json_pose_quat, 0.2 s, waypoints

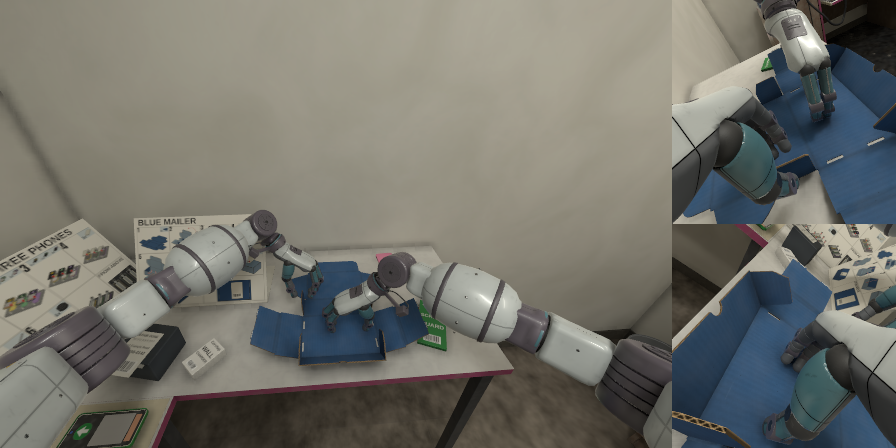R 679 -47 23, 8 1 -100, 3 100 1, 77, tips 21 9 153, 30 107 155, 6 105 154. L 771 98 72, -18 -1 -98, -6 100 0, 31, tips 22 -32 153, 29 -83 155, 6 -83 154. Base. Head -1 31. Camera 185 -2 675, 86 -1 -51, -1 -100 0
{"right": {"position": [0.679, -0.047, 0.023], "rotation": [0.042, 0.017, 0.999, 0.005], "gripper": 0.077, "thumb": [0.021, 0.009, 0.153], "index": [0.030, 0.107, 0.155], "middle": [0.006, 0.105, 0.154]}, "left": {"position": [0.771, 0.098, 0.072], "rotation": [0.088, 0.028, -0.996, 0.002], "gripper": 0.031, "thumb": [0.022, -0.032, 0.153], "index": [0.029, -0.083, 0.155], "middle": [0.006, -0.083, 0.154]}, "base": [0.000, 0.000, 0.000], "head": [-0.012, 0.544]}

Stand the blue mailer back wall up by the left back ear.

{"right": {"position": [0.679, -0.047, -0.003], "rotation": [0.041, 0.020, 0.999, -0.009], "gripper": 0.062, "thumb": [0.025, 0.022, 0.153], "index": [0.030, 0.108, 0.155], "middle": [0.006, 0.106, 0.154]}, "left": {"position": [0.773, 0.097, 0.057], "rotation": [0.090, 0.028, -0.996, 0.002], "gripper": 0.025, "thumb": [0.021, -0.035, 0.153], "index": [0.029, -0.079, 0.154], "middle": [0.006, -0.080, 0.154]}}
